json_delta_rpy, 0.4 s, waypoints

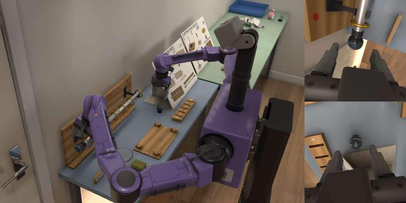R 476 -365 116, 1 1 -100, 100 -8 1, 56. L 594 213 203, 37 -3 -93, -93 7 -37, 66. Base. Camera -23 1049 1073, 30 -78 -55, -92 -38 4

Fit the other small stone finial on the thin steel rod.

{"right": {"position": {"x": 1.0, "y": -10.7, "z": -46.2}, "rotation": {"roll": -0.4, "pitch": 0.6, "yaw": 0.0}}, "left": {"position": {"x": 0.0, "y": 0.3, "z": -0.1}}}
